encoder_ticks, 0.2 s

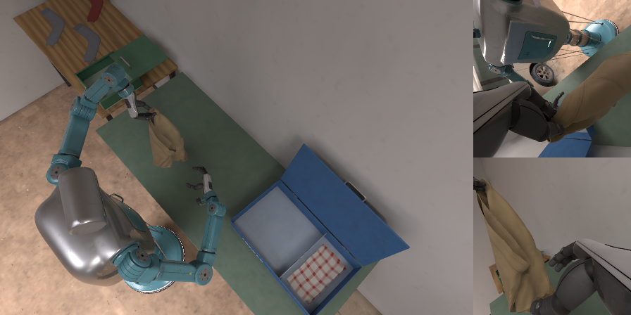R joints 34 37 -38 98 103 -44 11, 450 -48 366, -31 85 -42, 90 40 16, 67, tips 15 6 124, 21 88 126, 4 88 125. L joints 97 42 -47 85 115 -103 -109, 467 195 644, 64 -38 -67, 74 54 40, 0, tips 15 -37 125, 22 -49 125, 4 -46 125. Torso joints 479. Base. Camera 186 -545 1827, 31 26 -91, 72 -69 4
2432,2464,1620,3168,3222,1542,2173,67,15,6,124,21,88,126,4,88,125,3154,2526,1514,3011,3353,873,806,0,15,-37,125,22,-49,125,4,-46,125,479,0,0,2048

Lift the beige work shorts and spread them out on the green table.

2408,2467,1642,3157,3269,1520,2138,67,16,6,124,21,87,125,4,88,125,3144,2526,1525,3032,3366,875,786,0,19,-72,108,18,-28,115,5,-36,119,479,0,0,2048
